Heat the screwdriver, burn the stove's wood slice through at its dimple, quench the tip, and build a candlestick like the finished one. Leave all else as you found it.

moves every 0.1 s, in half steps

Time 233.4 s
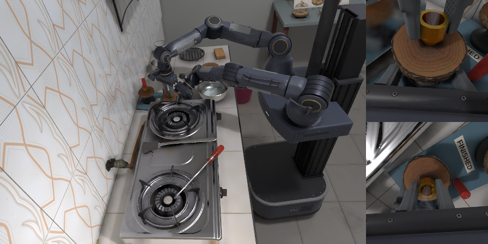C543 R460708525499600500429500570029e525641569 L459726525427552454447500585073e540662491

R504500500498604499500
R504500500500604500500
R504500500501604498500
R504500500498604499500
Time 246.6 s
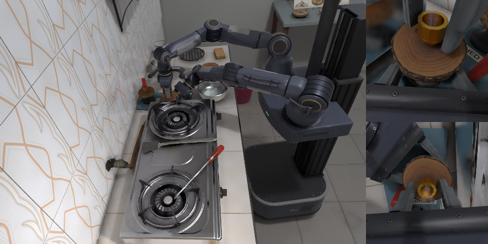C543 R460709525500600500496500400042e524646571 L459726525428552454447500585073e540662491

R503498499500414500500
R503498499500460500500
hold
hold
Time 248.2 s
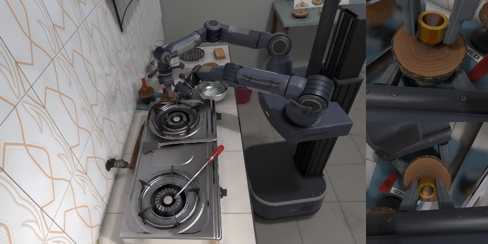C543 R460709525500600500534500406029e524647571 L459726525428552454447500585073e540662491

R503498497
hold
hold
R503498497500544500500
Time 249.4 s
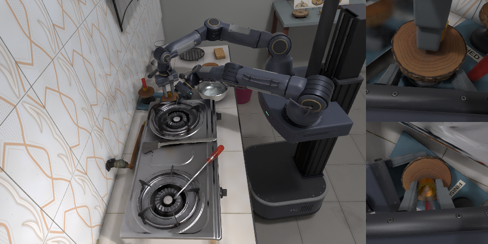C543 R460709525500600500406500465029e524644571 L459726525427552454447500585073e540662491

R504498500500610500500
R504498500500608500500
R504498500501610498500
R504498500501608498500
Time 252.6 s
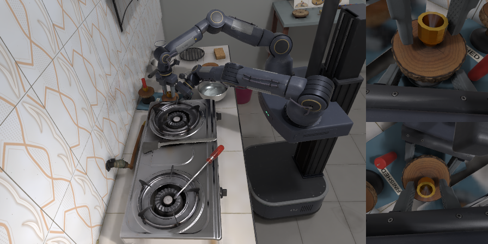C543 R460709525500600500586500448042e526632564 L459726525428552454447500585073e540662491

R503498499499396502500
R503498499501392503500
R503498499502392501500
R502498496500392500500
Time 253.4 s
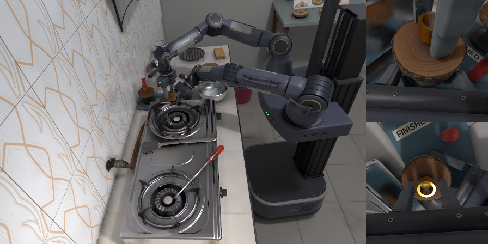C543 R460709525500600500547500588042e525637568 L459726525428552454447500585073e540662491

R503498499500390500500
R503500499500392500500
R503500499500390500500
R503498499500390500500
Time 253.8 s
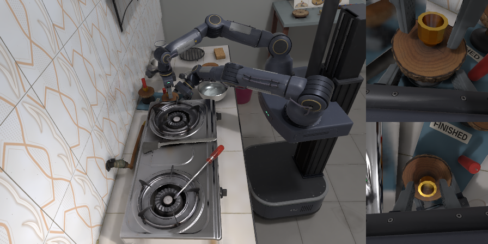C543 R461709525500600500467500594042e525640569 L459726525428552454447500585073e540662491

R501496498500392500500
R501498498500390500500
R503500499502392501500
R503498499500392500500
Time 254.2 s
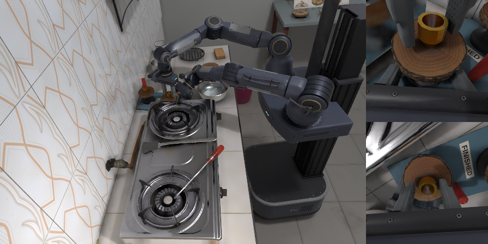C543 R461709525500600500409500541042e525642570 L459726525428552454447500585073e540662491

R503498499500390500500
R501498498499392502500
R501498498500390500500
R503498497500392500500
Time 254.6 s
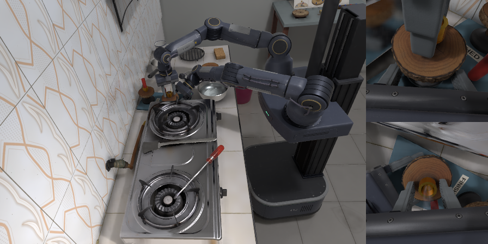C543 R460709525500600500408500460042e524644571 L459726525428552454447500585073e540662491

R503498497502390501500
R503498499502394501500
R503498499500392500500
R502500501500390500500
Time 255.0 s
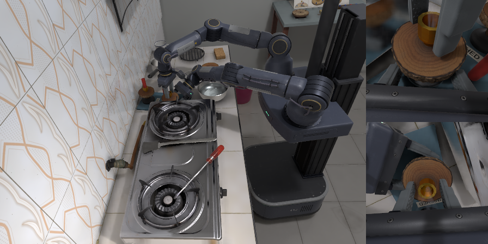C543 R461709525500600500467500406042e524646571 L459726525428552454447500585073e540662491

R503498499500392500500
R503498497500396500500
R501498498502436501500
hold
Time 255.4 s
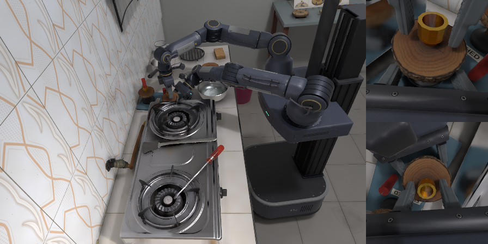C543 R460709525500600500534500406042e524647571 L459726525428552454447500585073e540662491

R503498499500498500500
R503498499500500500460
R503498499500500500460
R502498496500500500460
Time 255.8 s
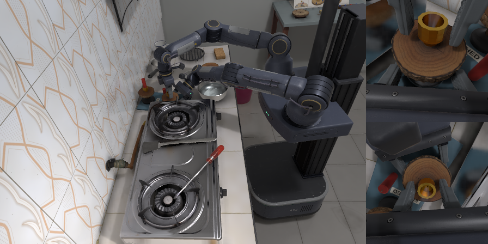C543 R460709525500600500535500406042e524647571 L459726525428552454447500585073e540662491

hold
R503498499500500500464
R503498497
hold
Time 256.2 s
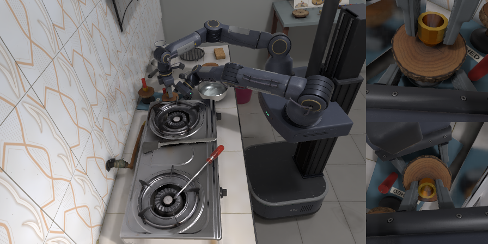C543 R460709525500600500535500406029e524647571 L459726525428552454447500585073e540662491

hold
hold
hold
R503498497500546500500e500506500
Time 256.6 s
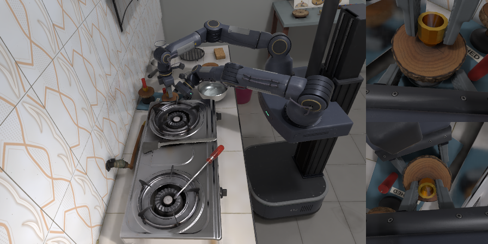C543 R460709525500600500535500406029e524647571 L459726525428552454447500585073e540662491

R503498497500592500500
R503498497500608500500
R503498497500610500500
R503498499500610500500
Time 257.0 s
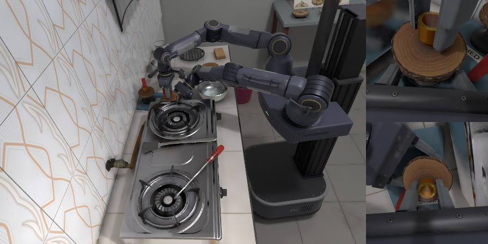C543 R460709525500600500462500408029e524647571 L459726525428552454447500585073e540662491

R503498499500608500500
R504498500500610500500
R504498500500610500500
R504498500500610500500
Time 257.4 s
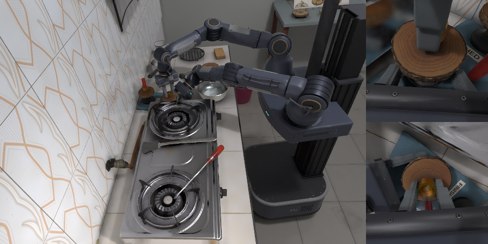C543 R460709525500600500407500464029e524645571 L459726525427552454447500585073e540662491

R504498500500610500500
R504498500500608500500
R504498500500608500500
R504498500500610500500
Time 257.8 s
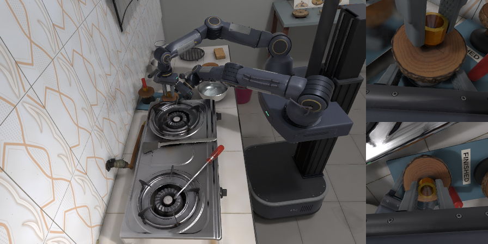C543 R460709525499600500411499545029e525642570 L459726525427551454447500585073e540662491

R504498500498608499500
R504498500499610497500
R505498498501610498500
R505498498501608498500
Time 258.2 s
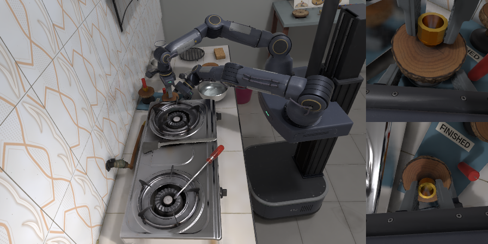C543 R460709525499600500473500596029e525640569 L459726525428552454447500585073e540662491

R505498498500606500500
R505498498498608499500e500496496
R505498498498608499500
R505498498499610497500
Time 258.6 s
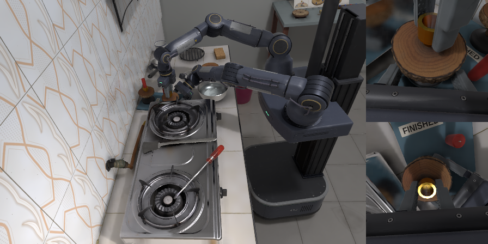C543 R460709525499600500552501586029e525638568 L460726525427552454447500585073e540662491

R506498496501608498500
R506498496500610500500
R506498496498606499500
R504498495498610499500
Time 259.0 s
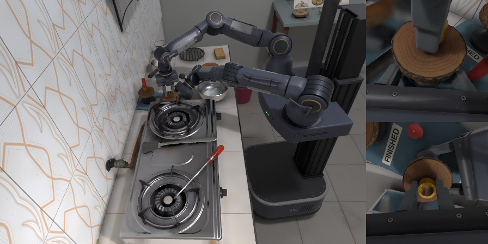C543 R460709525499600500598501521029e526635567 L460726525427552454447500585073e540662491

R504498495501610498500
R504498495500608500500
R503498497498602499500
R503498497498560499500 L503498499
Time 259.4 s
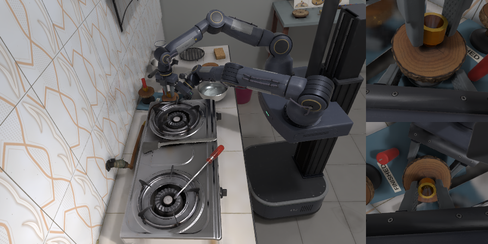C543 R460709525500600500583500444029e526633564 L459726525428552454447500585073e540662491

R503498497500524500500
hold
hold
R503498497500498500513
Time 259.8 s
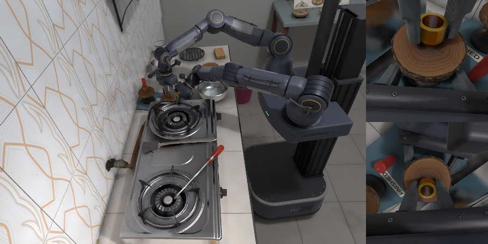C543 R460709525500600500576500436029e527632564 L460726525428552454447500585073e540662491

hold
hold
hold
R503498499500492500500
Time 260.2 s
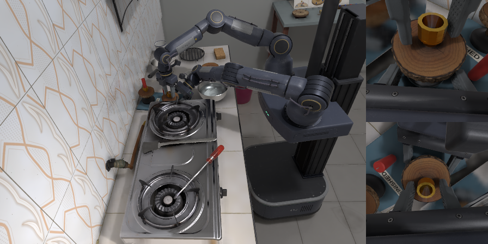C543 R461709525500600500577500436042e527632564 L460726525428552454447500585073e540662491

R503498499500454500500
R503498499500414500500
R500498500500396500500
R501498498500392500500
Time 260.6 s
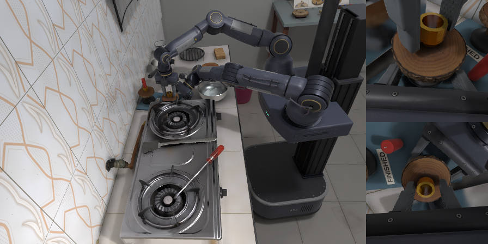C543 R460709525500600500599500485042e526634565 L460726525428552454447500585073e540662491

R503498499501392503500
R503498499501390503500
R503498499500392500500
R503498499500390500500
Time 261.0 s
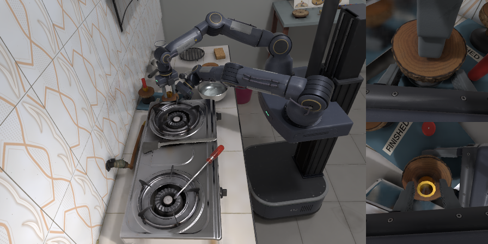C543 R461709525500600500578500562042e526637567 L460726525428552454447500585073e540662491

R503498499502390501500
R503498499502392501500
R501498498500392500500
R501500498500392500500
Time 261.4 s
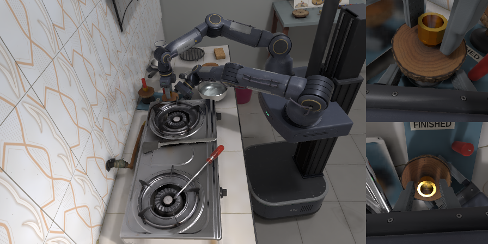C543 R460709525500600500508500600042e525639568 L460726525428552454447500585073e540662491

R503500497500390500500
R503498499500392500500
R503496499500390500500
R503498499500392500500
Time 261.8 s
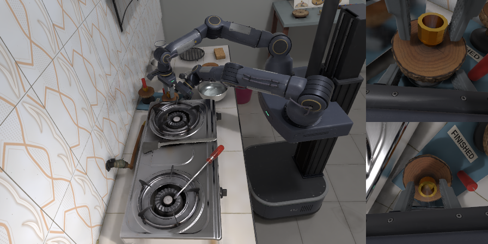C543 R460709525500600500432500573042e525641569 L460726525428552454447500585073e540662491

R503500499500392500500
R503498499500390500500
R503498499502390501500
R501498498501392503500
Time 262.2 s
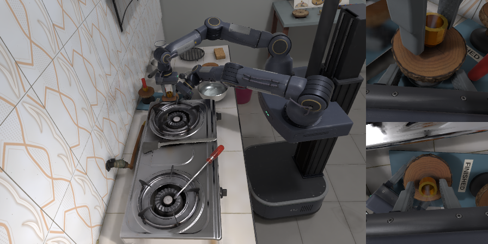C543 R461709525500600500400500501042e524644570 L460726525428552454447500585073e540662491

R501498498500390500500
R503498497500392500500
R503498499500390500500
R503498499500392500500
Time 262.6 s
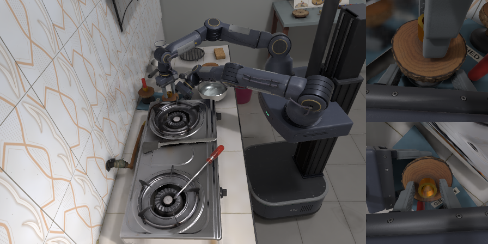C543 R460709525500600500432500427042e524645571 L460726525427552454447500585073e540662491

R503498499500392500500
R503498499502390501500
R503498499502390501500
R503498497500398500500
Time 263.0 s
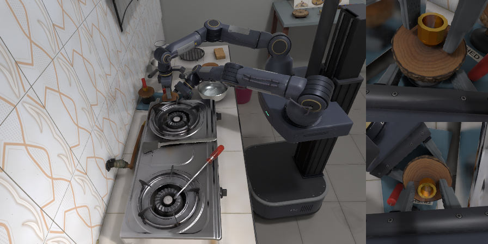C543 R461709525500600500508500400042e524647572 L460726525428552454447500585073e540662491

R501498498500438500500
R501498498
hold
R503498497500500500460
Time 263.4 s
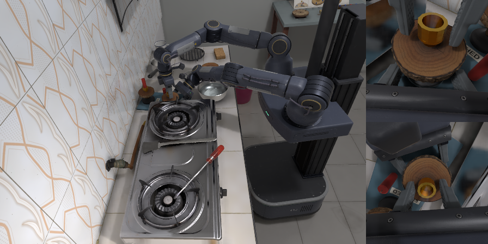C543 R460709525500600500535500406042e524648571 L460726525428552454447500585073e540662491

R503498499500500500460
R503498499500500500460
R503498499500500500465
hold
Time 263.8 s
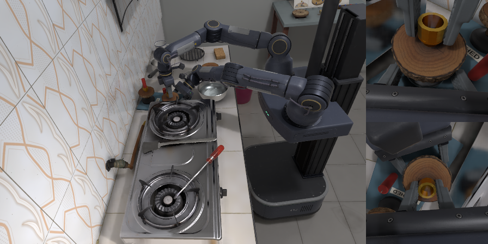C543 R460709525500600500535500406029e524648572 L460726525427552454447500585073e540662491

hold
hold
hold
hold
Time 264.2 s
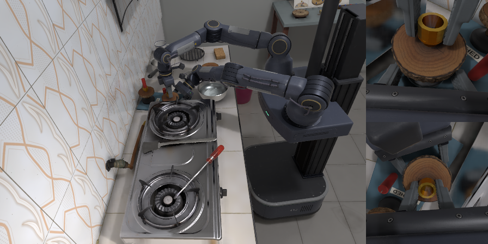C543 R460709525500600500535500406029e524648572 L460726525428552454447500585073e540662491

hold
R503498497500542500500
R503498497500584500500e499502497
R503498497500600500500
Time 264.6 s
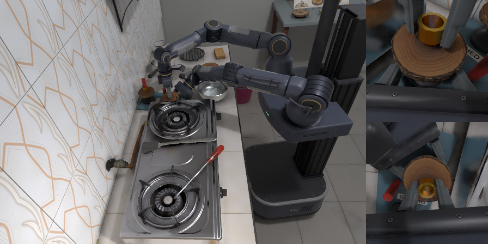C543 R460709525500600500504500400029e524647571 L460726525427552455447500585073e540662491

R503498499500598500500
R503498499500600500500
R503498499500600500500
R503498499500602500500
